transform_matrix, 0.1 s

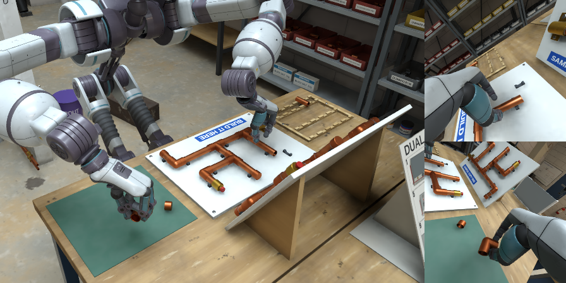R 840 -444 889, 3 0 -100, 80 60 2, 8, tips 22 39 153, 24 79 154, 9 55 80. L 761 101 861, 1 0 -100, 5 -100 0, 16, tips 22 -32 153, 23 -81 155, 9 -55 79. Base. Camera 1481 -783 1607, -61 55 -57, 65 76 4
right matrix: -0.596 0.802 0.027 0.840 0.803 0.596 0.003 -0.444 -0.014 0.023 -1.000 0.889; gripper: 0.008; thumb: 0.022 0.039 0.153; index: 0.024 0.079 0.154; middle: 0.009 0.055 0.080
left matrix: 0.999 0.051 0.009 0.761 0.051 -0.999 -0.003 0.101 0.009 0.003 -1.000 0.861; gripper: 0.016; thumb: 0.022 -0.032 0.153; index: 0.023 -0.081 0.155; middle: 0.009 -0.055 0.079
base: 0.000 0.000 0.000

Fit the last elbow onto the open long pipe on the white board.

right matrix: -0.454 0.890 0.044 0.840 0.891 0.454 0.004 -0.405 -0.017 0.041 -0.999 0.890; gripper: 0.000; thumb: 0.024 0.055 0.148; index: 0.026 0.063 0.149
left matrix: 0.998 0.056 0.004 0.747 0.056 -0.998 -0.002 0.141 0.004 0.002 -1.000 0.885; gripper: 0.015; thumb: 0.022 -0.033 0.153; index: 0.023 -0.083 0.155; middle: 0.009 -0.055 0.085
